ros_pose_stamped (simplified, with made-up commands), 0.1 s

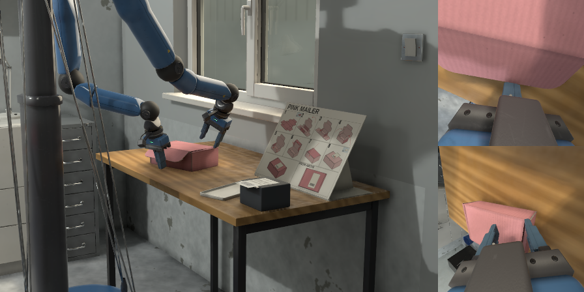R 558 -6 863, -7 48 -87, 44 -77 -46, 58. L 351 15 785, 27 8 -96, 26 -97 0, 0. Base. Camera -854 -2113 1312, 56 81 -18, 82 -57 0
right_pose: {position: {x: 0.5582, y: -0.0057, z: 0.8635}, orientation: {x: -0.941, y: -0.226, z: -0.021, w: 0.252}}
right_gripper: {position: 0.0581}
left_pose: {position: {x: 0.3515, y: 0.0147, z: 0.7846}, orientation: {x: -0.981, y: -0.129, z: -0.140, w: 0.020}}
left_gripper: {position: 0.0000}
base: {forward: 0.0000, left: 0.0000, turn_left: 0.000}

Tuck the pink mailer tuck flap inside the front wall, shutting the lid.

right_pose: {position: {x: 0.5568, y: -0.0059, z: 0.8522}, orientation: {x: -0.940, y: -0.226, z: -0.020, w: 0.256}}
right_gripper: {position: 0.0597}
left_pose: {position: {x: 0.3627, y: 0.0167, z: 0.7814}, orientation: {x: -0.982, y: -0.130, z: -0.138, w: 0.020}}
